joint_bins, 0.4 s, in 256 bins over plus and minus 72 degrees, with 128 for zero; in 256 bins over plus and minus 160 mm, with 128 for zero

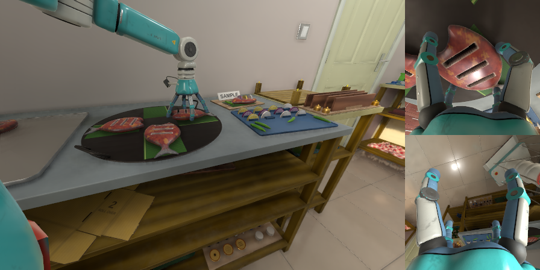R joints 143 104 -114 124 121 -99 -46, 302 -379 311, 0 0 -100, 0 100 0, 126, tips 0 -73 123, 72 0 123, 0 72 123, -72 0 123. L joints 75 67 -88 69 -79 71 75, 538 460 30, 0 0 -100, 51 86 0, 96, tips 0 56 124, 76 0 122, 0 -53 123, -77 0 121. Torso joints 416. Base. Head 40 27. Camera 147 59 218, 68 57 -45, 64 -77 0

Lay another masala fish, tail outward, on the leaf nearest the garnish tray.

128 128 128 128 128 128 128 255 128 128 128 128 128 128 128 128 128 128 128 128 126 127 128 127 128 126 127 164 128 128 128 128 128 128 128 128 128 128 128 128 128 128 128 128 128 128
